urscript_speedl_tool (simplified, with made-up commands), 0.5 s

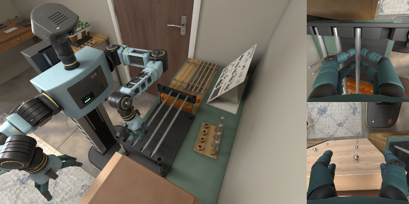R -376 580 167, 0 100 0, 55 0 83, 112, tips 19 -66 131, 19 66 131, -19 66 131, -19 -66 131. L -106 642 363, 23 97 -11, -84 25 49, 7, tips 19 12 130, 19 -11 130, -19 -12 131, -19 12 131. Base. Camera 835, -6 75 66, 100 7 0

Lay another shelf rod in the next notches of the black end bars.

right: speedl(in_tool([0.000, 0.000, 0.000, 0.00, 0.00, 0.00]), a=5)
right: rq_move(0)
right: set_thumb([0.000, 0.000, 0.000])
right: set_index([0.000, 0.000, 0.000])
right: set_middle([0.000, 0.000, 0.000])
right: set_ring([0.000, 0.000, 0.000])
left: speedl(in_tool([-0.002, 0.000, 0.002, 0.00, 0.00, 0.00]), a=5)
left: rq_move(217)
left: set_thumb([0.000, 0.013, 0.002])
left: set_index([0.000, -0.013, 0.001])
left: set_middle([0.000, -0.010, 0.001])
left: set_ring([0.000, 0.012, 0.001])
set_base([0.000, 0.000, 0.000])
